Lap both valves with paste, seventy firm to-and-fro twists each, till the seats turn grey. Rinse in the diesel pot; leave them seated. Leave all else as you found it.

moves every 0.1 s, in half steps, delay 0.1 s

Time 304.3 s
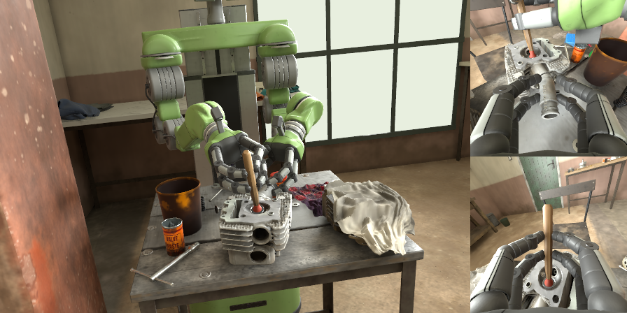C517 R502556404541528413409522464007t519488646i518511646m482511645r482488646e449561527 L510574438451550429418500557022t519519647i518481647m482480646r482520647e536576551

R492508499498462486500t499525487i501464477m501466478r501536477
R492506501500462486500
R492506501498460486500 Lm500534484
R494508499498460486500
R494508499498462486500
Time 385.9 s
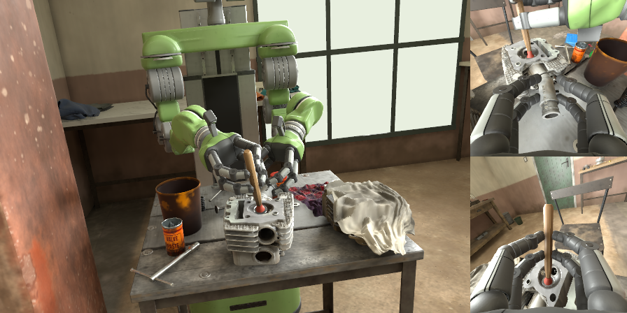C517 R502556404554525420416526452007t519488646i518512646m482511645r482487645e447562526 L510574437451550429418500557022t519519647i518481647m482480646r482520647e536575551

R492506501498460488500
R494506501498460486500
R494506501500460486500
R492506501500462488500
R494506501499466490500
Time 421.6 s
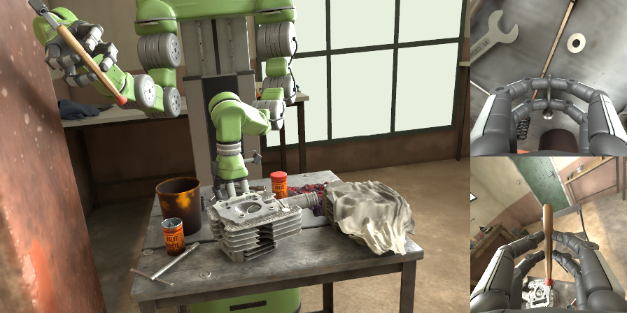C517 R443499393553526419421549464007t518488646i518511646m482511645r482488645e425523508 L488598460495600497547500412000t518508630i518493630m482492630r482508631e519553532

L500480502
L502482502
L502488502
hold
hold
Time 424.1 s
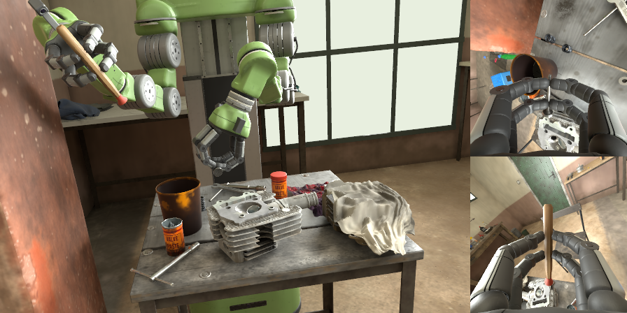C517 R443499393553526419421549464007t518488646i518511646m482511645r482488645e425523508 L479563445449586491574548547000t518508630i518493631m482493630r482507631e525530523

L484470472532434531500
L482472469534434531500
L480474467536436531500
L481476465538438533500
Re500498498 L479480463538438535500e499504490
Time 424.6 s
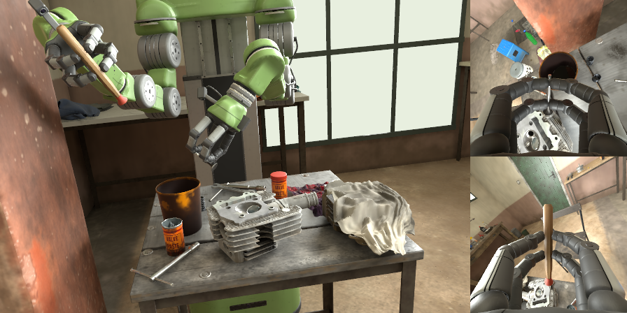C517 R443499393553526419421549464007t518488646i518511646m482511645r482488645e425523508 L474555436436574481515537592000t518508630i518493631m482493630r482507631e526526522

L475486458540438536500
L472492454540440536500
Re501508496 L467502447539442538500e491512481
L461520434537446537500
L455534427534452533500
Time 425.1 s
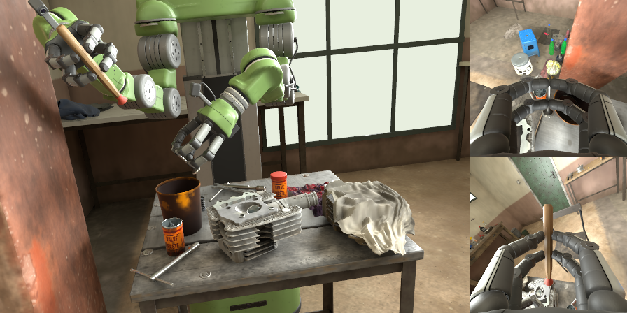C517 R443499393553526419421549464007t518488646i518511646m482511645r482488645e425523508 L466552422428560467455495589000t518508630i518493631m482493630r482507631e525527518

L462544438521468523500
L473546458509484511500
L487542480503492505500
L496532497
L501518504
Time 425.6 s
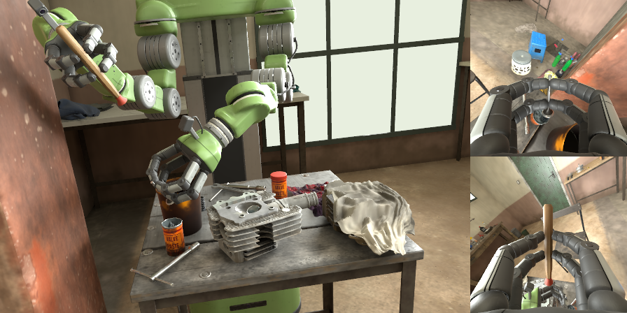C517 R443499393553526419421550464007t518488646i518511646m482511645r482488645e425523508 L457562407427554459437469572000t518508630i518493631m482493630r482507631e521527509

hold
L502500502498500500500
hold
L502500502500498500500
L500504502503490492500e491504505
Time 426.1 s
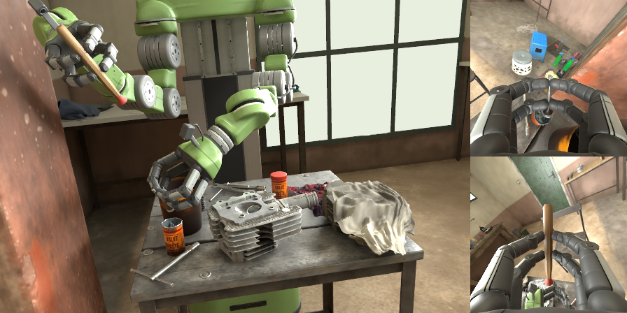C517 R443499393553526419421549464007t518488646i518511646m482511645r482488645e425523508 L457565407427554458437470572000t518508630i518493631m482493630r482507631e521529509

Re501498496 L500512502506480485500e484512512
Re500496498 L498516500506474483500e480514513
L498514500506472483500
L498514500507474481500
L500518500506476483500
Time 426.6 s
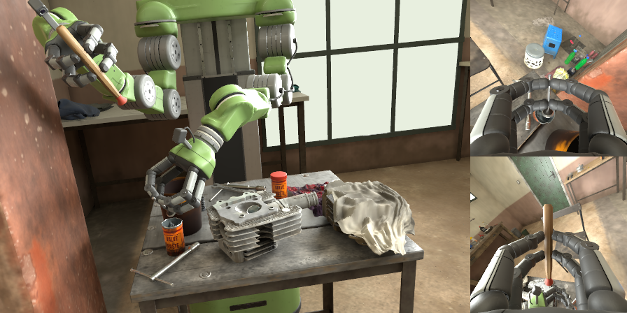C517 R443499393553526419421550464007t518488646i518511646m482511645r482488645e425523508 L457569406442564449422475558000t518508630i518493631m482493630r482507631e516531512

L500520500504484488500
L500524502
L502516502
L502510502
L502506502
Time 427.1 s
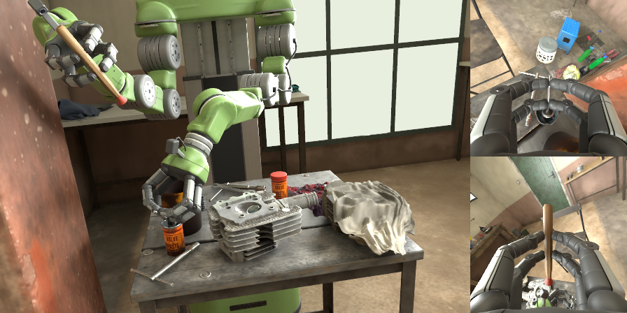C517 R443499393553526419421550464007t518488646i518511646m482511645r482488645e425523508 L457575406454570446414481547000t518508630i518493631m482493630r482507631e513530513

L502504502
hold
L502500502
L502488502
L502472502
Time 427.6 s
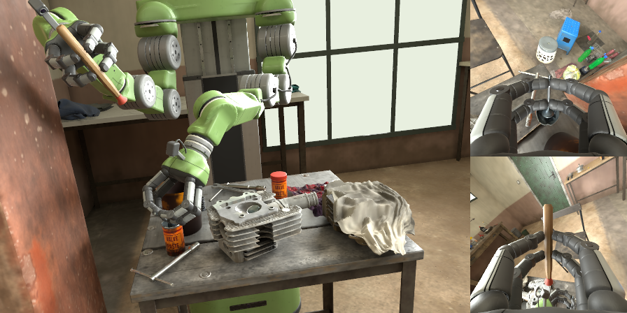C517 R443499393553526419421549464007t518488646i518511646m482511645r482488645e425523508 L457576406454570445414481547000t518508630i518493631m482493630r482507631e513531513

L502462502
L501464504
L502478502
L502492502i500510493
hold
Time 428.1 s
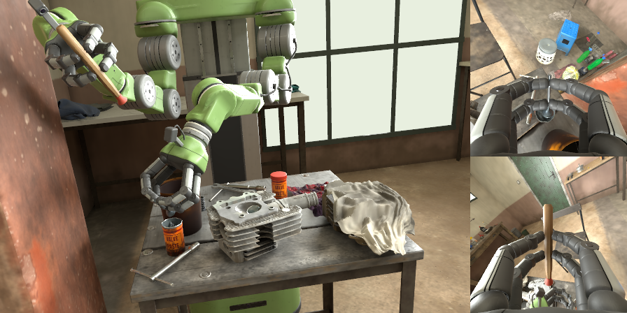C517 R443499393553526419421549464007t518488646i518511646m482511645r482488645e425523508 L457569406454570446414481547000t518508630i518493631m482493630r482507631e513528513

L502498502
R506498503500498500500 L502494502
R529504508502490502500 L501478504498502498500e498500500
R557514514503482505500e505498493 L505464509497508494500e498502498
R578520517505476507500 L511468520491526475500
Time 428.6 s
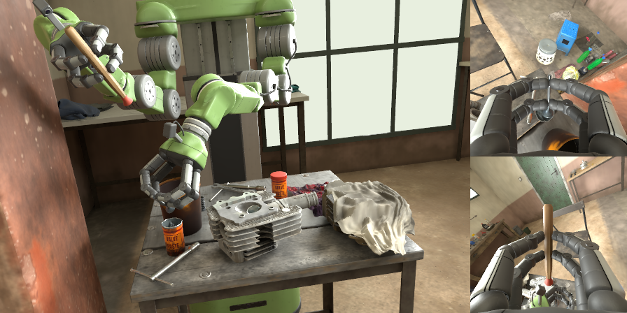C517 R447500394556527422422549461007t518488646i518511646m482511645r482488645e425523508 L457566406455570446414482549000t518508630i518493630m482493630r482507631e513528513

R594522519507470509500 L520478531486542456500
R600526520509468509500 L525488536483550447500
R598526520509468507500 L525492536483554445500
R586526518507470507500 L528492534484554443500
R572524518505474505500 L530492530484554443500
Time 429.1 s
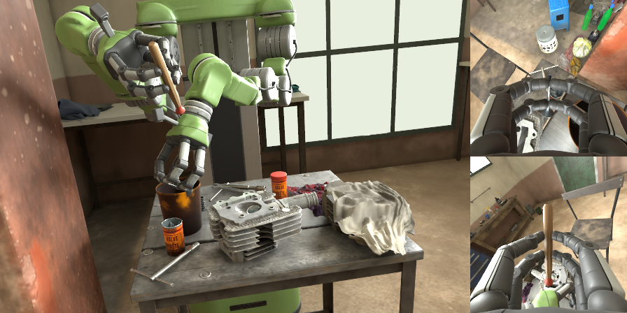C517 R473508399573537442432547444007t518488646i518511646m482511645r482488645e432521504 L463562414466581452443523579000t518508630i518493630m482493630r482507631e513527515

R554522521505482505500 L530492528483552445500
R537524523504488503500 L531488526483552445500
R521522523502492502500 L529484524483552445500
R507518519 L529482522484552443500
R500510512 L530480520484552443500
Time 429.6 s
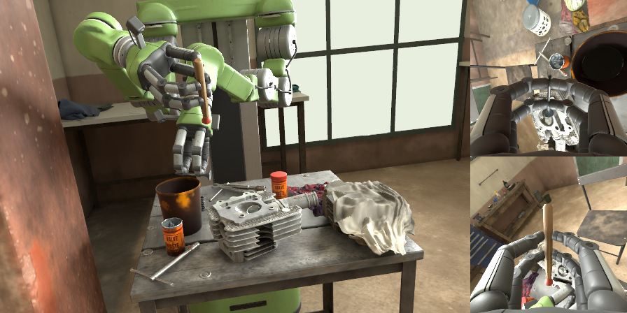C517 R484515404579541454438547437007t518488646i518511646m482511645r482488645e436521503 L472559421486586450507551586000t518508630i518493630m482493630r482507631e511527519

L528480518483552445500
L528478516483554445500
L524474515483552445500
L522472515483552445500
L520470513483552445500
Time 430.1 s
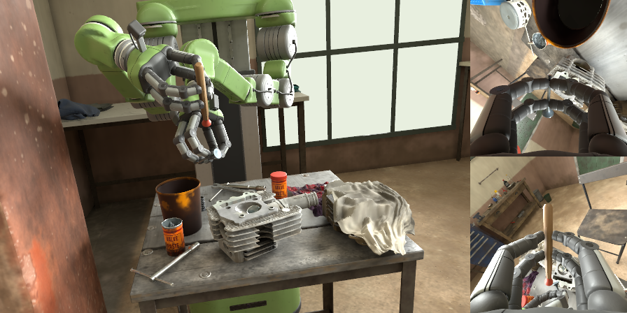C517 R484516405579541454438547437007t518488646i518511646m482511645r482488645e435522504 L479554425501581441565544562000t518508630i518493630m482493630r482507631e511532526

L516470512483552445500
L513470512483552445500
L511474512484544453500
L507478511487536462500
L503486506493520479500
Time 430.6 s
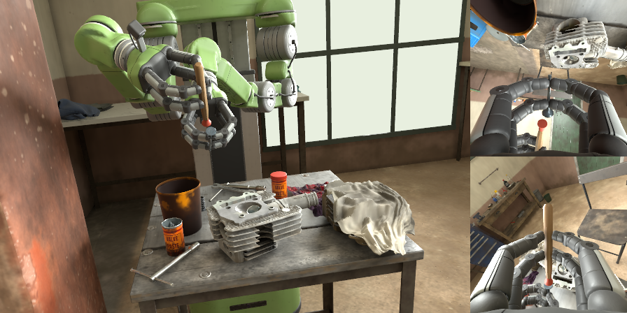C517 R484516405579541454438547437007t518488646i518511646m482511645r482488645e435522504 L483545427507567426599506514000t518508630i518493630m482493630r482507631e513538533

hold
hold
hold
R502504514496502497500e500504518 Le501490504
R501508522494502497500e500516528 Le502488502
R501508522
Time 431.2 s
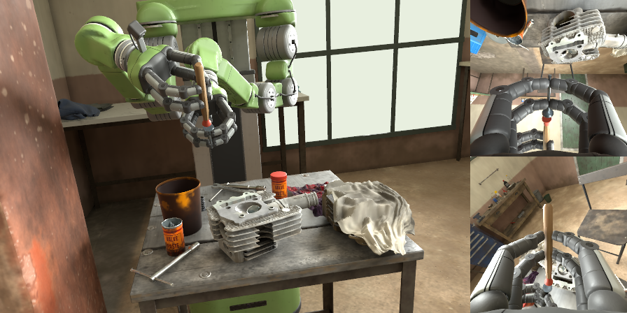C517 R484516406579540453438547437007t518488646i518511646m482511645r482488645e436523506 L483544427506565425600500508000t518508630i518493630m482493630r482507631e513538534

R500510514
R501508508
R501510508
Re500514502
R501502506500500500500
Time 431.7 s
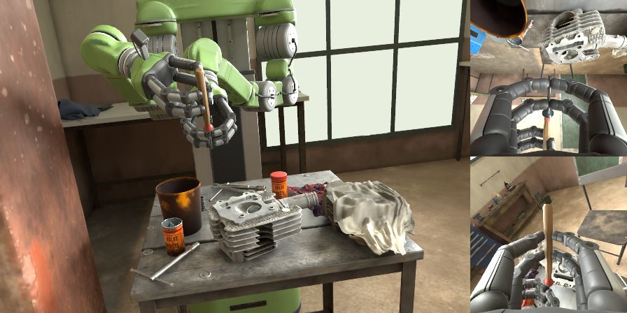C517 R483519409579539452438546436007t518488646i518511646m482511646r482488645e435526510 L483545428507566425600500508000t518508630i518493631m482493630r482507630e514538535

hold
Li500511492r500490495
R503504505 Lt500496497i500508494m500507496r500493496
Lt500499499i500503498m500502499r500497499
Lt500501500i500499500m500499500r500501500
Lt500502500r500501500
Lt500502500i500498500m500498500r500502500
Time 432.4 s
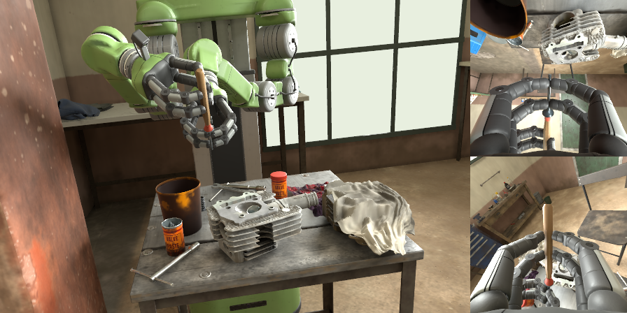C517 R483519409579539452438546436007t518488646i518511646m482511646r482488645e435527510 L483545428506565424600500508000t518509630i518493631m482493630r482508631e514538535

Lt500503500i500497500m500497500r500503500
Lt500506500i500493500m500493500r500506500
Lt500506500i500492500m500492500r500507500
Li500493500r500506500
hold
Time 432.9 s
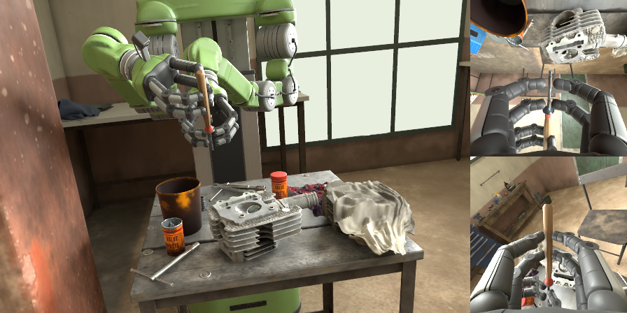C517 R484519410579539452438546436007t518488646i518511646m482511646r482488645e436527510 L483544428506565425600500508009t518513630i518489631m482488630r482512631e514538535

hold
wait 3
Lt500503502i500498502m500498502r500502502
Lt500514511i500486511m500486511r500514511
Lt500534518i500465518m500465518r500535518
Lt500546515i500455515m500455515r500545515
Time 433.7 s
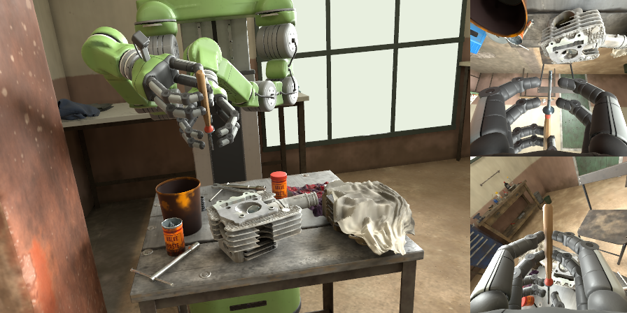C517 R484519410579539452438546436007t518488646i518511646m482511646r482488645e436527510 L483544428506565425600500508032t519524637i518476637m482476637r482524637e514538535

Lt500539506i500460506m500460506r500540506
Lt500525499i500473499m500474499r500527499
Lt500512497i500486497m500486497r500514497
hold
Li500498499m500497499
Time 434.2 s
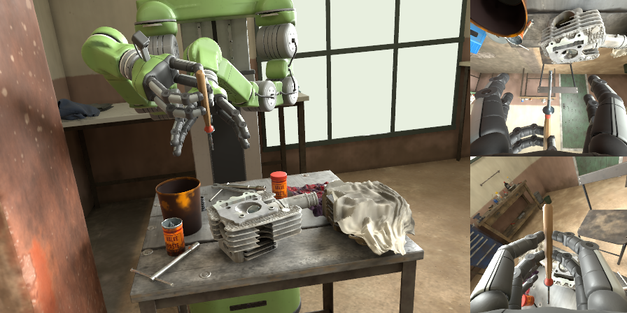C517 R483519410579539452438546436007t518488646i518511646m482511646r482488645e436527510 L483544428506565425600500508126t519572647i518427647m482428647r482573647e514538535

Lt500501500
hold
L500490512t500491500i500506500m500507500r500494500
L500476528t500487500i500511500m500513500r500488500
L502462545501500504500t500488500i500512500m500512500r500488500
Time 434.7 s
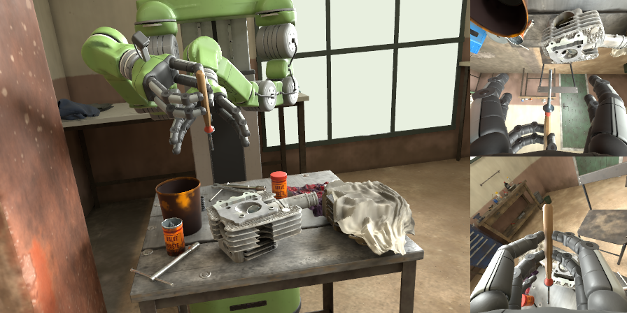C517 R483519410579539452438546436007t518488646i518511646m482511646r482488645e436527510 L483543429506565425600500508124t519569647i518430647m482430647r482571647e514538535

L505450555503496510500t500492500i500511500m500512500r500489500
L516456547508490527500t500494500i500511500m500512500r500488500
L533474523515482551500t500495500i500511500m500512500r500488500
L548494503521476566500t500495500i500511500m500512500r500488500
L551504493523474570500t500494500i500511500m500512500r500488500
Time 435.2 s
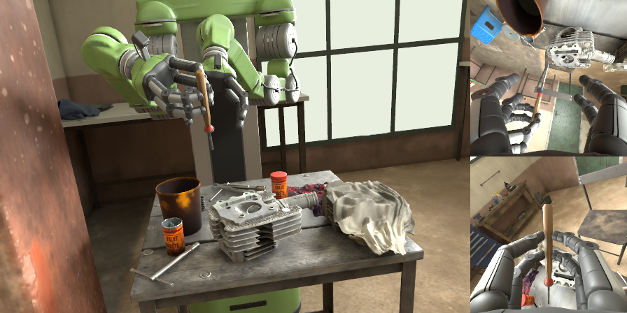C517 R483519410579539452438546436007t518488646i518511646m482511646r482488645e435527510 L487534439494571430595526519092t519556647i518447647m482449646r482552647e518534539

L550510491521474569500t500493500i500511500m500511500r500488500
L549516493521474569500t500492500i500510500m500505500r500495500
L549522493521476569500t500491500i500505500m500504500r500495500
L549530493519476569500t500491500i500504500
R511504506490496503500 L549536493519476569500t500502500m500503500
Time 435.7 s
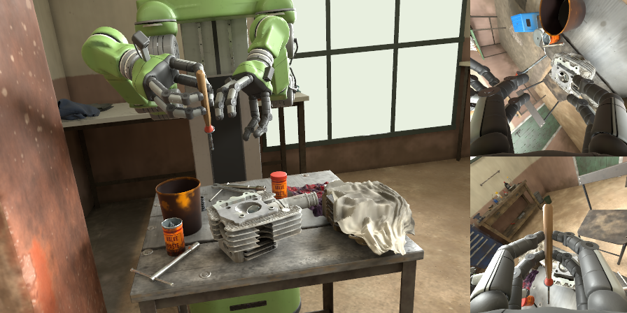C517 R484519410579539452438546436007t518488646i518511646m482511646r482488645e435527510 L500538436462569439552571548068t519544647i518460647m482460647r482540647e530536539

R533516513470490510500 L547540492521476569500t500497500i500510499m500510499r500490499
R556528520453482516500 L547546492521476569500t500496500i500501500m500501500r500499500
R573536526441476520500 L547552494519474569500i500504499m500504499r500495499
R581542527432474523500 L547558494519474569500i500496500m500496500r500504500
R581542527430474523500 L545562494519476569500
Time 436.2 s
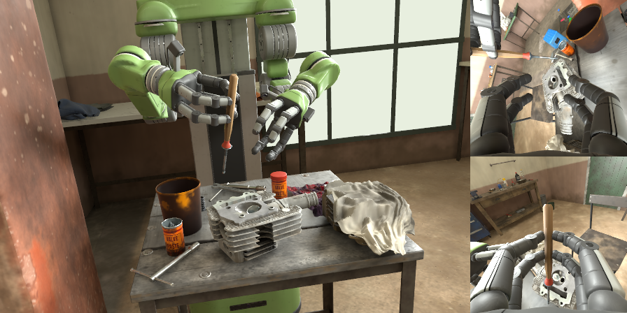C517 R497526414581530451446510417007t518488646i518511646m482511646r482488645e439536515 L512550434437547438488573567057t519539647i518465646m482465646r482534646e538544545

R569544524437476520500 L541562494517478565500
R552544517447480517500 L533556494515480555500
R531542510464486511500 L523538497511486536500
R506534503483492504500 L510516501504494517500
R494522499
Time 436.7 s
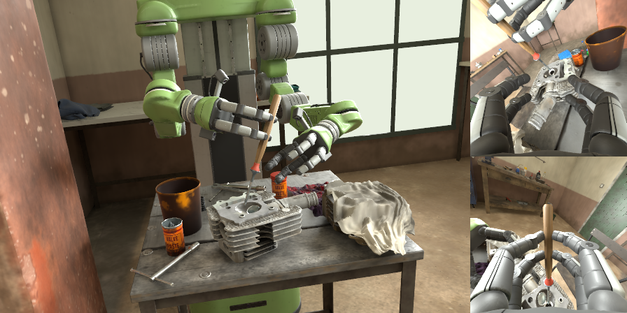C517 R511538418586520454463462415007t518488646i518511646m482511646r482488645e444549519 L521564432431523431446547570060t519538647i518462646m482462646r482538646e541552549

R494508499
L498498502500500498500
R498498502
hold
hold
hold
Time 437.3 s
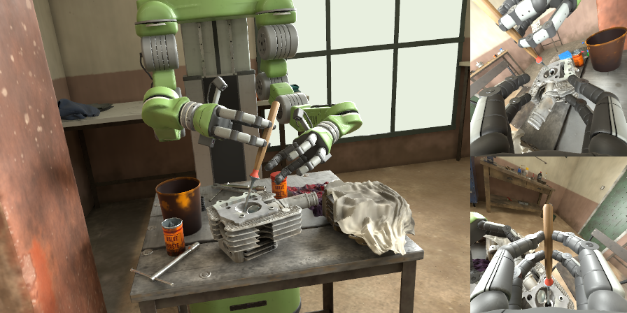C517 R510540418587520454464462415007t518488646i518511646m482511646r482488645e443550519 L521564432432523431446547570060t519538647i518462646m482462646r482538646e541552549

R498498502 L498498502
hold
R498498502498500502500
hold
R500498502500500500500
hold
R502502502
R502506502502502502500
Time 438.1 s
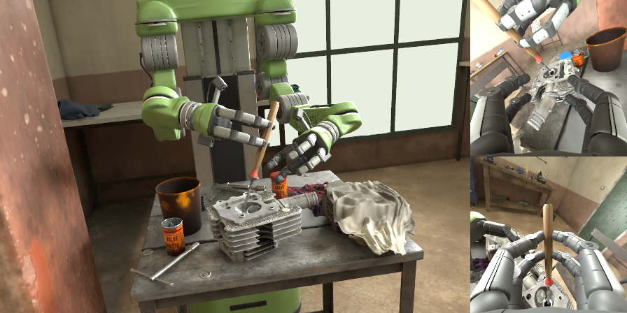C517 R510540418587520454464461415007t518488646i518511646m482511646r482488645e443550519 L521564432432523431446547570060t519538647i518462646m482462646r482538646e541552549

R498510502
R496510501
R494512499
R494512497
R494506499
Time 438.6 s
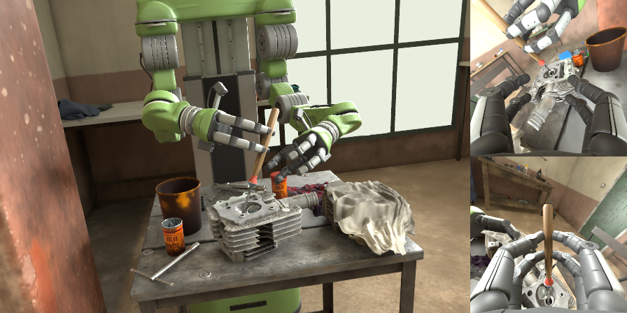C517 R510543417586521453463462415007t518488646i518511646m482511646r482488645e443551520 L521564432432523431446547570060t519538647i518462646m482462646r482538646e541552549

R498500502
hold
hold
R498502502
R496504499
R496506499
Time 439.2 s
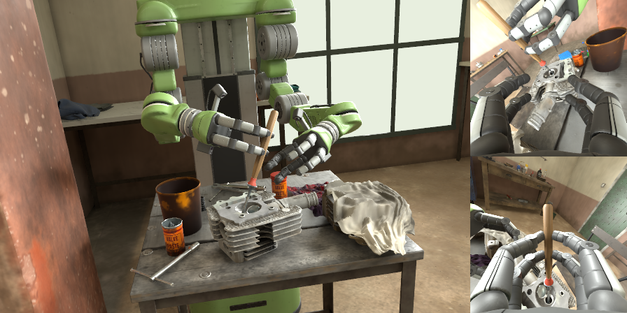C517 R509544417586521453463462415007t518488646i518511646m482511646r482488645e443551520 L521564432432523431446547570060t519538647i518462646m482462646r482538646e541552549

R498504500
R498504500
R498504500
R498502502
hold
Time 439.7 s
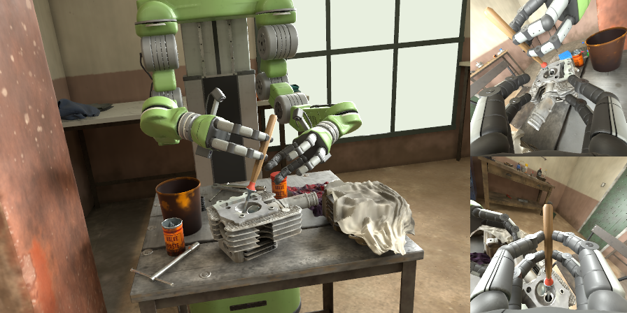C517 R509546416586521453463462415007t518488646i518511646m482511646r482488645e443551520 L521564432432523431446547570060t519538647i518462646m482462646r482538646e541552549

hold
R492516499
R485536494
R481544491i500464476r500536477
R481542491
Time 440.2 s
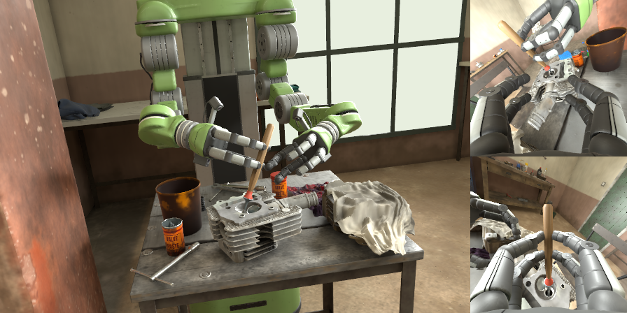C517 R507551415586521453463462415007t518488646i518511646m482511646r482488645e442553520 L521564432432523431446547570060t519538647i518462646m482462646r482538646e541552549

R486530496
R492518499
hold
hold
hold
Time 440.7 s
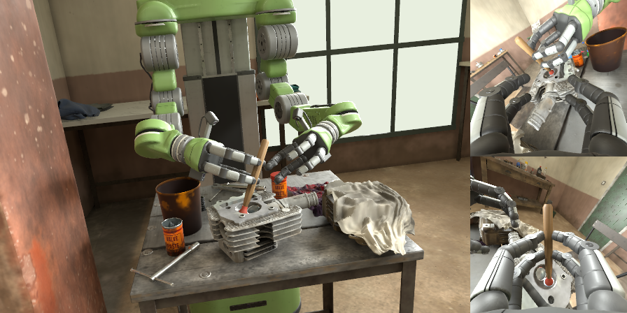C517 R504557414586521453463462415007t518488646i518511646m482511646r482488645e441555519 L521563432432523431446547570060t519538647i518462646m482462646r482538646e541552549

L500492498491508481500t500497499i500503500m500502500r500497500
L503484496481518461500t500495499i500505500m500505500r500495500
R498502502500500500500 L505480495475528446500t500495500
L505480495470534437500t500496500i500505500m500505500r500495500
L505480493467538435500t500496500i500505500m500504500r500495500
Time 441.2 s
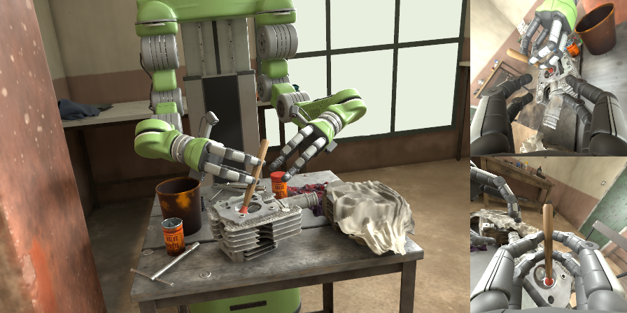C517 R504557414586521453463461415007t518488646i518511646m482511646r482488645e441555519 L522561431430535437475570567051t519534646i518466646m482466646r482534646e542551545

L505480493468542437500t500499500i500501500m500501500r500499500
L505482493468544437500t500496499i500507499m500507499r500494499
L505486495470546439500t500499500i500502500m500502500r500498500
L503488494470548441500t500498500i500504500m500503500r500496500
L503490494472550442500t500493499i500509498m500508498r500491498
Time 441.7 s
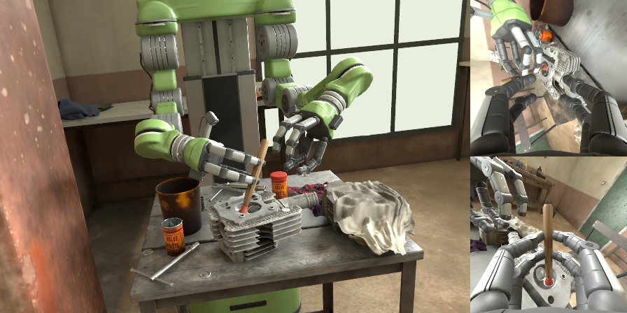C517 R504557414586521453463461415007t518488646i518511646m482511646r482488645e441555519 L523557430435559451545581538042t519530646i518472646m482472646r482528646e545544532

L503494492474552442500t500499500i500501500m500501500r500499500
L503496492475554444500t500501501i500497501m500498501r500503501
L503498494475556444500
L503500494477558446500
L503504494481560449500r500501500
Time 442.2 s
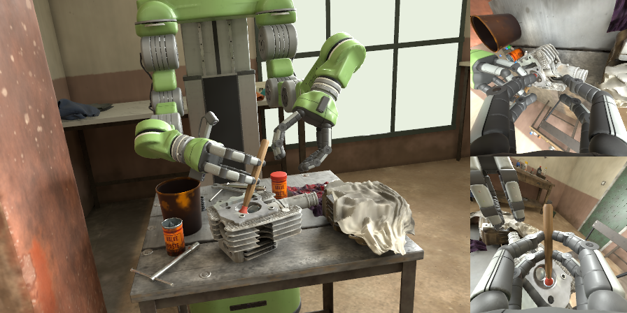C517 R504557414586521453463461415007t518488646i518511646m482511646r482488645e441555519 L525557428451579464587547484041t519529647i518472647m482472646r482528647e544538521

L503508494483562449500
L503510492485562449500
L501512494487564450500
L501516494491564450500
L503518494495566451500
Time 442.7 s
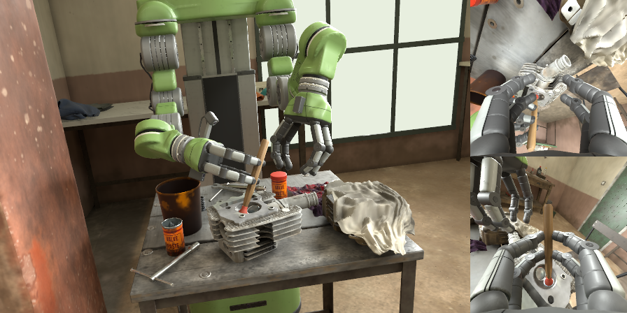C517 R504557414586521453463461415007t518488646i518511646m482511646r482488645e441555519 L526561426474593475572501430042t519529647i518471647m482471647r482529647e539534512

L503522494498566453500
R500502502 L503528492500564456500
L501540492501556462500
L501550492502542470500
L503548492502524484500
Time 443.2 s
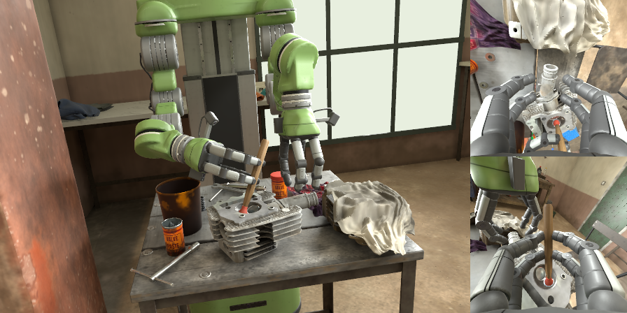C517 R504557414586521453463461415007t518488646i518511646m482511646r482488645e441555519 L528570424501598483518483403042t519529647i518471647m482471647r482529647e532536506

L503538494
L502522498498500500500
hold
hold
Lt500497500i500504500m500503500r500497500
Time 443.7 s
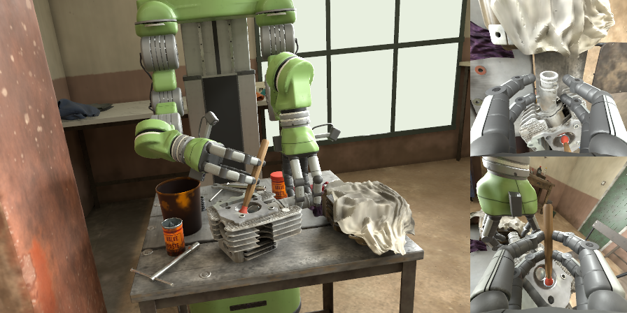C517 R504557414586521453463461415007t518488646i518511646m482511646r482488645e441555519 L529577422504598483510482402042t519529647i518471647m482471647r482529647e530540506

L500500502t500495500i500506500m500505500r500495500
Lt500495500m500505500r500495500
Lt500495500i500506500m500505500r500495500
Lt500495500i500505500m500505500r500495500
Lt500495500m500505500r500495500
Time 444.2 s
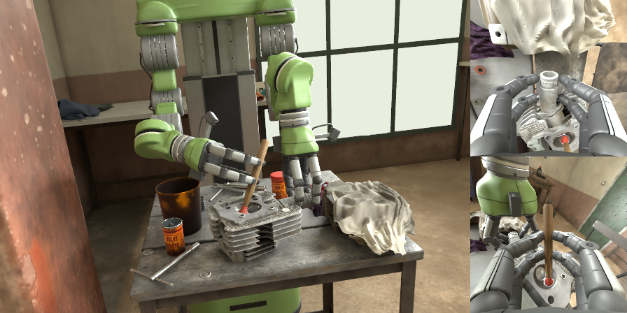C517 R504557414586521453463461415007t518488646i518511646m482511646r482488645e441555519 L529577422504598483511482402031t519524647i518477647m482476647r482524647e530540506

Lt500494498i500509497m500509498r500491498
Lt500489496i500517493m500516494r500483494
R500502502502498500500 Lt500488495i500519492m500518493r500482493
R498502500506486503500 Lt500490496i500515494m500515494r500485494
R498500498509476507500 Li500514495m500514495
R497500495513470508500
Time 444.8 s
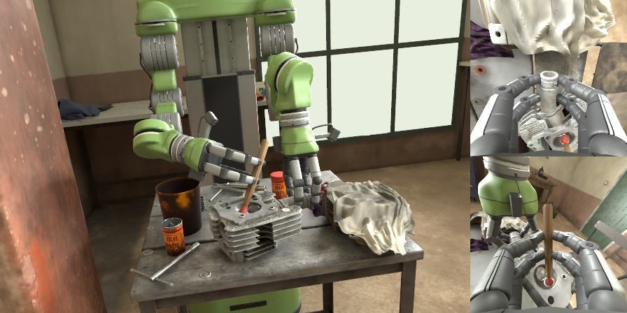C517 R504557414588522457467462413007t518488646i518511646m482511646r482488645e441553517 L529577422504598482511482402023t519520646i518481646m482480646r482520646e530540506

R496502497513468508500 Lt500489496i500516494m500515494r500484494
R496502497513468508500 Li500517494m500516494r500483494
R499502496513468508500 Lt500488496m500517494
R499502496513468510500
R498502498511472508500
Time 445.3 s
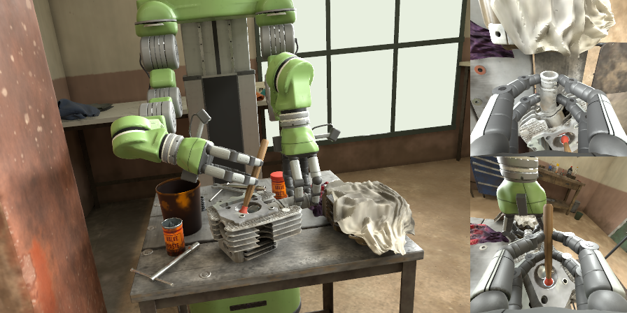C517 R504557413594531487496472404007t518488646i518512646m482511645r482488645e440541499 L529577422504598482511482402023t519520646i518481646m482480646r482520646e530541506

R498504502502496502500
R497504506492522497500
R499504510487534494500
R501506508485536492500 Lt500489496i500516494m500515494
R501506506485536492500
